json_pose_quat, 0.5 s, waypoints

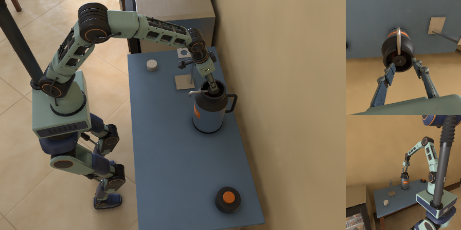R 636 -56 315, 33 4 -94, -12 99 0, 56. Camera 278 -820 1334, 13 52 -84, 97 -24 0
{"arm": {"position": [0.636, -0.056, 0.315], "rotation": [0.168, -0.058, 0.984, 0.009], "gripper": 0.056}}

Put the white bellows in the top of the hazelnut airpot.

{"arm": {"position": [0.575, 0.045, 0.318], "rotation": [0.163, -0.126, 0.978, 0.021], "gripper": 0.080}}
